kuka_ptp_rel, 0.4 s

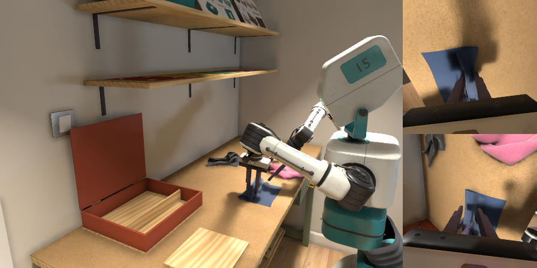R joints 133 48 -124 143 68 -63 7, 422 -151 69, 59 12 -80, -80 -1 -59, 43. L joints 114 5 -111 88 112 -63 -14, 455 -64 22, 10 -16 -98, 100 1 10, 28. Torso joints 212. Base. Camera 30 1109 596, 49 -83 -25, -86 -51 -1

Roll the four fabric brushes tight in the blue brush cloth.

R: PTP_REL {A1 1.60, A2 0.04, A3 0.29, A4 -9.46, A5 18.28, A6 1.79, A7 -15.46}
R: GRIP(52.5)
L: PTP_REL {A1 6.12, A2 -0.95, A3 -3.86, A4 10.95, A5 -12.14, A6 7.24, A7 14.38}
L: GRIP(27.9)
